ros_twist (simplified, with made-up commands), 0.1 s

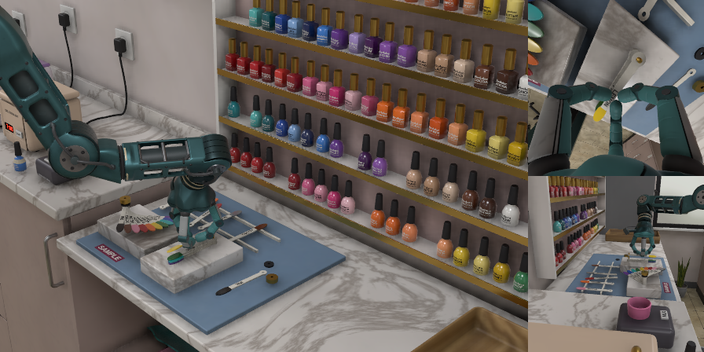R 403 -175 876, 1 3 -100, -15 -99 -3, 10, tips 0 -16 137, 10 6 136, -11 6 136. Base. Camera -672 -1148 1709, 73 53 -43, 59 -81 -1

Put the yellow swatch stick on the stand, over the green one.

twist: {linear: {x: -0.002, y: 0.001, z: -0.045}, angular: {x: 0.04, y: -0.02, z: 0.00}}
gripper: {position: 0.008}
thumb: {thumb_x: 0.000, thumb_y: 0.000, thumb_z: 0.000}
index: {index_x: 0.000, index_y: 0.000, index_z: 0.000}
middle: {middle_x: 0.000, middle_y: 0.000, middle_z: 0.000}
cmd_vel: {linear: {x: 0.000, y: 0.000}, angular: {z: 0.00}}
